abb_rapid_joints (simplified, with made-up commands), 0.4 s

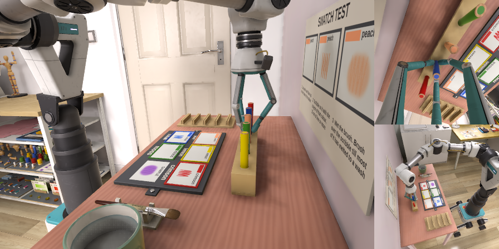R joints 103 19 -104 59 -81 82 37, 692 -56 821, 0 -1 -100, -100 -2 0, 9, tips 0 -13 198, 10 5 198, -9 4 198. Torso joints 247. Camera 732 -633 1024, -33 89 -31, 95 32 -7
MoveAbsJ [102.7,19.1,-103.8,59.1,-80.6,82.3,37.5], v10, fine, tool0;
g_MoveTo 9.5;
Set_thumb [0.0,-12.7,198.3];
Set_index [9.6,4.5,198.4];
Set_middle [-9.1,4.3,198.4];
Set_torso [247.3];

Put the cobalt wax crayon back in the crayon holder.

MoveAbsJ [102.6,19.1,-103.8,59.2,-80.7,82.1,37.6], v10, fine, tool0;
g_MoveTo 0.0;
Set_thumb [0.0,-9.7,197.3];
Set_index [6.1,2.1,196.9];
Set_middle [-5.6,1.9,196.9];
